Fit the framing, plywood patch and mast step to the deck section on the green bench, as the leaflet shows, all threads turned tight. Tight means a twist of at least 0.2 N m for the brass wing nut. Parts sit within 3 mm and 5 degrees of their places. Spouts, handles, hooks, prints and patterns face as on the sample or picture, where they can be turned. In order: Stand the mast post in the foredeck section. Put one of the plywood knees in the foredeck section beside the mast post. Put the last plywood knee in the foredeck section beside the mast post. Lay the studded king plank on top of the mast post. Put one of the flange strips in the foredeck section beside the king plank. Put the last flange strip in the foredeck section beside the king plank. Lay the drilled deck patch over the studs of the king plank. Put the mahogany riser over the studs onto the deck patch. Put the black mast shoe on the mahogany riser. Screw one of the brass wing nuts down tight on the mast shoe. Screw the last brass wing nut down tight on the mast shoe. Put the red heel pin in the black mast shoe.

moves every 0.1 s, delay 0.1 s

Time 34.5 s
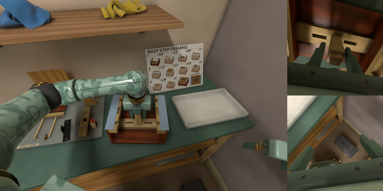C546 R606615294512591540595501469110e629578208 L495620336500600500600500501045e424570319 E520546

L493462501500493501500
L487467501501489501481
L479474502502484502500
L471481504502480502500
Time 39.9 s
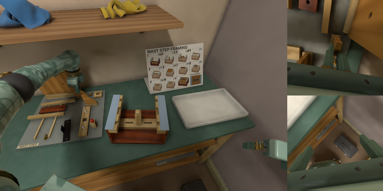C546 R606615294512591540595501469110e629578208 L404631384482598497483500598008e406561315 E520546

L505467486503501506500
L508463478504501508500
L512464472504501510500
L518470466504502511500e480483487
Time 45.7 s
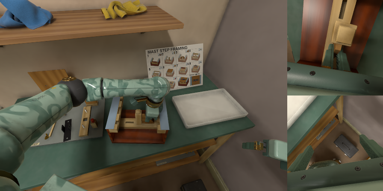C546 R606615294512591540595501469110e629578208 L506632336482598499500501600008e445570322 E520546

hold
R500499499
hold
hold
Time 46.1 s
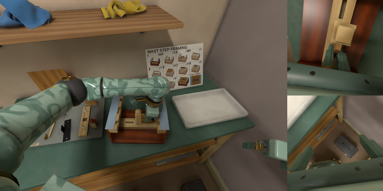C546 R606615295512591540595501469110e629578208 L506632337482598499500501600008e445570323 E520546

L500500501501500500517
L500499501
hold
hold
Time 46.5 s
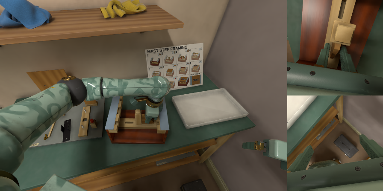C546 R606615294512591540595501469110e629578208 L506632337482598500500500600025e445570323 E520546

L500499499
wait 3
L500496500
L500491500
L499484500
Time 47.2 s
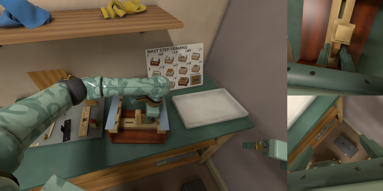C546 R606615294512591540595501469110e629578208 L506630337482598500500500600025e444569323 E520546

L499478499499500500500
L496470500499500499500
L492465501500499499500
L484465502500498498500
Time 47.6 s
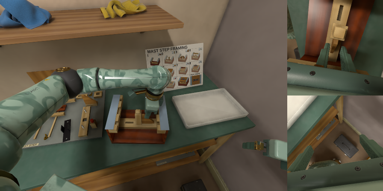C546 R606615294512591540595501469110e629578208 L503616337484599500500500600025e441561326 E520546

L475468503500498498500
L464474504500498498500
L456480504500498498500
L451488504500498498500e452496488
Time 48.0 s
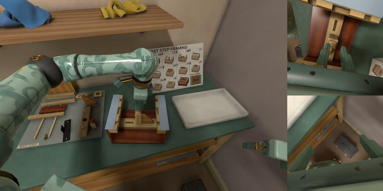C546 R606615294512591540595501469110e629578208 L490606338487599500497500600025e425553325 E520546

L449495504500498498500
L448502505500497499500
L449506507501497499500
L450510510501498499500
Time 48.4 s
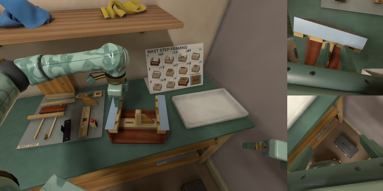C546 R606615294512591540595501469110e629578208 L468606340490599500493499600025e405554316 E520546

L452513513501498499500
L454515518501498498500
L456515523501498498500
L459513527500497498500
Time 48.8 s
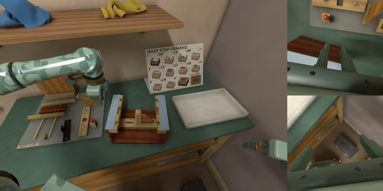C546 R606615294512591540595501469110e629578208 L448612348493600501490498599025e392554305 E520546

L461511531500497497500
L464509534500497497500
L466507535500497497500
L471507530500498498500
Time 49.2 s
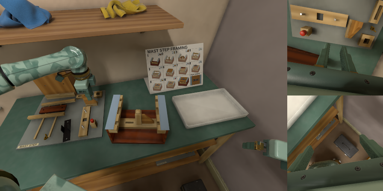C546 R606615294512591540595501469110e629578208 L430617363498600499485500599025e390555303 E520546

L476507525500498498500
L483506518
L491505511500499499500
L497502505
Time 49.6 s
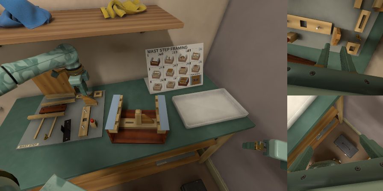C546 R606615294512591540595501469110e629578208 L424620370501600499483501599025e393557305 E520546

L499500501
hold
hold
L501503500
L500507499
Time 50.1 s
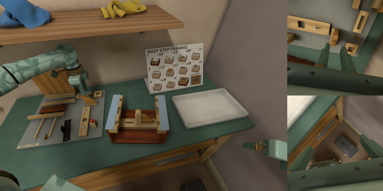C546 R606615294512591540595501469110e629578208 L423620370501600499483501599025e393557305 E520546

L500512499
L500516499
L500519499
L500519499
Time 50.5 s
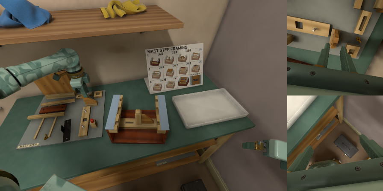C546 R606615294512591540595501469110e629578208 L424627370501600499483501599025e394560305 E520546

L499519499
L500517500
L500513500
L500508500
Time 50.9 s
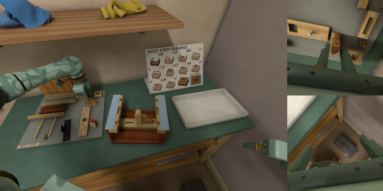C546 R606615294512591540595501469110e629578208 L424634370501600499483501599025e395563305 E520546

hold
hold
L500499499500500500475
hold
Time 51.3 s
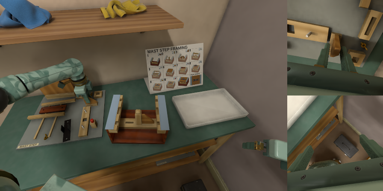C546 R606615294512591540595501469110e629578208 L424635370501600499483501599009e395563305 E520546

hold
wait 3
L500497500
L500494500
L501490499501503500500
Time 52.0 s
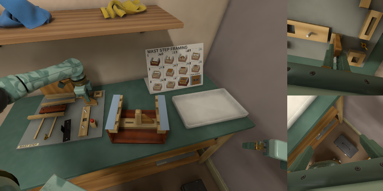C546 R606615294512591540595501469110e629578208 L424635370501600499483501599008e395563305 E520546

L503486496501507501500
L507481490501514501500
L511478484502522501500
L516477476503530502500
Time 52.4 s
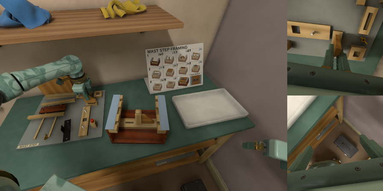C546 R606615294512591540595501469110e629578208 L426628367500600501499499600008e391559303 E520546

L521477469503535503500
L526477465502537503500
L528477462500538503500
L530476462499537503500
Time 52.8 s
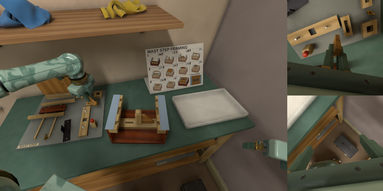C546 R606615294512591540595501469110e629578208 L437617351497600506555496584008e386555298 E520546

L532475463498536502500
L533474464496536501500
L534474466494536500500
L537475468493537499500
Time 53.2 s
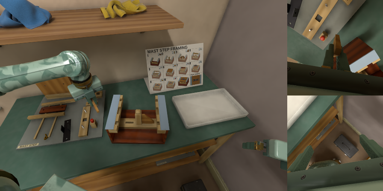C546 R606615295512591540595501469110e629578208 L449607338498600505587500549008e388553301 E520546

L540477470492538497500
L544482473492538495500
L546489476493538493500
L547500480495539490500
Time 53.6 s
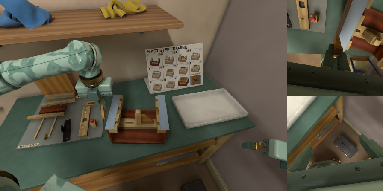C546 R606615294512591540595501469110e629578208 L467598326503600494600497495008e398556310 E520546

L546510484497539488500
L541520488499538488500
L533528493502538489500
L521533500504539491500
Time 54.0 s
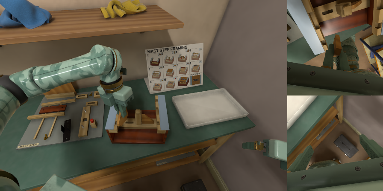C546 R606615294512591540595501469110e629578208 L485604320513598486579481441008e410569314 E520546

L508535506505540494500
L496535515508539498500
L489532523510536502500e508523489
L487526527511529505500
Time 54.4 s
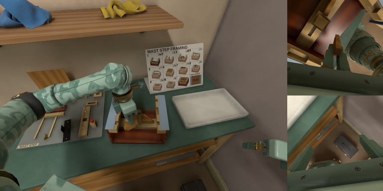C546 R606615294512591540595501469110e629578208 L487620326510599487525485404008e415581309 E520546

L488521527510523507500
L491514523509515506500
L494508517507508504500
L496503509504504502500
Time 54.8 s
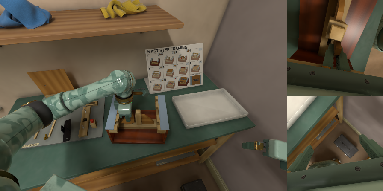C546 R606615294512591540595501469110e629578208 L483627336500600498501498400008e417584308 E520546

L499501503
hold
hold
hold
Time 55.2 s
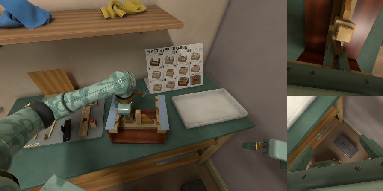C546 R606615295512591540595501469110e629578208 L483627336500600500500500400008e418584308 E520546

L502500499
L504501500
L505502500
L505502500
L504503500
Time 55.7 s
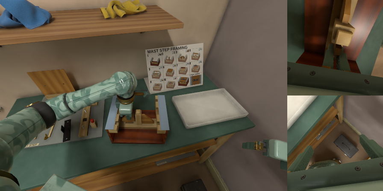C546 R606615295512591540595501469110e629578208 L485628337499600499500499400008e420585309 E520546

L502504500
L500505499
L500504499
L500504499
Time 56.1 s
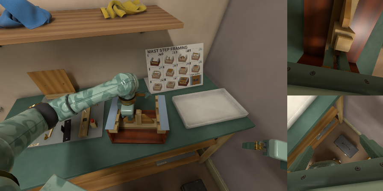C546 R606615295512591540595501469110e629578208 L486630337500600499500499400008e420586308 E520546

L499505500
L499506500
L500505500
L500505500
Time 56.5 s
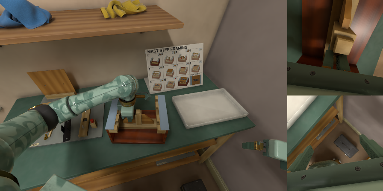C546 R606615295512591540595501469110e629578208 L486632336500600499500499400008e420587307 E520546

L500506500
L500507500
L499509500
L499511500
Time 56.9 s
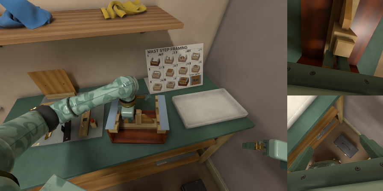C546 R606615295512591540595501469110e629578209 L486633337500600499500499400008e421588308 E520546

L499513500
L499515500
L499518500
L499520500
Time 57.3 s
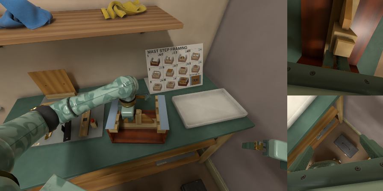C546 R606615295512591540595501469110e629578209 L486633337500600500500500400008e421588308 E520546

L500501502500500500500
R500501503 L500501501
L500501501
hold
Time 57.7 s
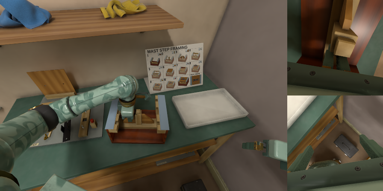C546 R606615294512591540595501469110e629578208 L486632336500600499500499400008e420587307 E520546

hold
hold
L499500499500500501517
L499499499
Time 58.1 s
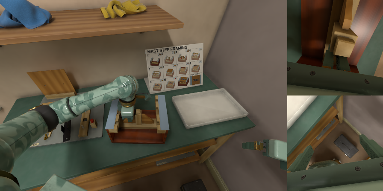C546 R606615295512591540595501469110e629578208 L486633337500600499500499400008e420587307 E520546

hold
L500499500
hold
hold
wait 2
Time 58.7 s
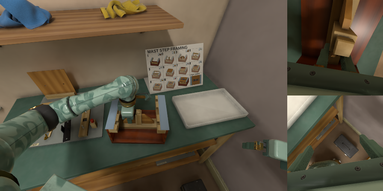C546 R606615295512591540595501469110e629578208 L486632337499600499500499400025e420587307 E520546

L500495500
L500490500
L500483499500499499500
L500476499500498499500
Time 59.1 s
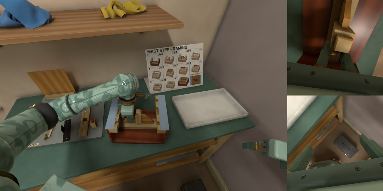C546 R606615295512591540595501469110e629578208 L486628336500600499500499400025e420585309 E520546

L499469499500495499500
L497466498500491500527
L494466497500487500500
L490469496500483499500
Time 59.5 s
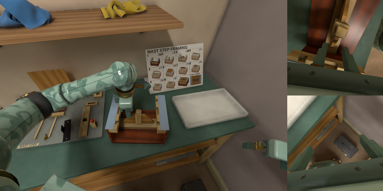C546 R606615295512591540595501469110e629578208 L484613336500600500516500401052e416575314 E520546

L484474495499479499500
L478479496499477500500
L472487497499477500500
L469493498499477500500
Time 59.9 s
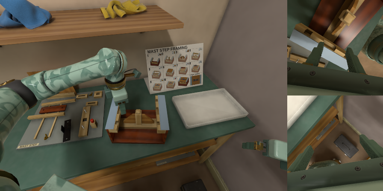C546 R606615295512591540595501469110e629578208 L475605334501600500544500410052e407565313 E520546

L466498499499477500500
L464503500500478500500
L464507502500478500500
L465510503500477500500
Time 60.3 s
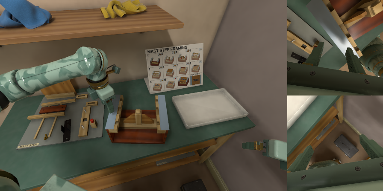C546 R606615295512591540595501469110e629578208 L460606334501600500572499431052e394561305 E520546

L465513506500477501500
L466515507500478500500
L467517508500478500500
L468519510500477500500
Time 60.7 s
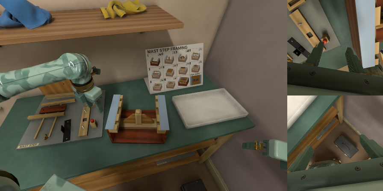C546 R606615295512591540595501469110e629578208 L444614337501600500593499463052e385557296 E520546

L470522510500477500500
L470525509500477500500
L472529507500478500500
L474531505500478500500
